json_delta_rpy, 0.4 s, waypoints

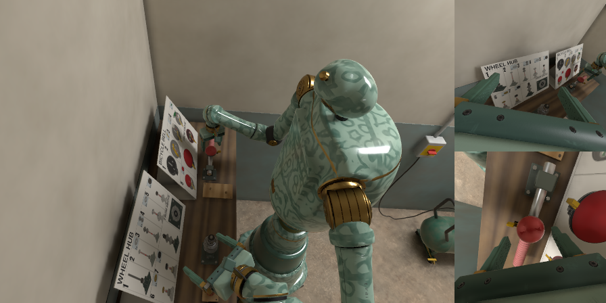R 390 -322 107, 1 2 -100, 87 50 1, 77. L 385 333 434, 68 -58 -44, -65 -76 0, 110. Base. Camera 383 608 1177, -5 -64 -76, -100 -1 8

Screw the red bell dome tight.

{"right": {"position": {"x": -25.9, "y": -7.6, "z": 31.7}, "rotation": {"roll": 11.5, "pitch": -3.2, "yaw": -21.6}, "grip": 0.73}, "left": {"position": {"x": -0.3, "y": 0.5, "z": -0.1}}}
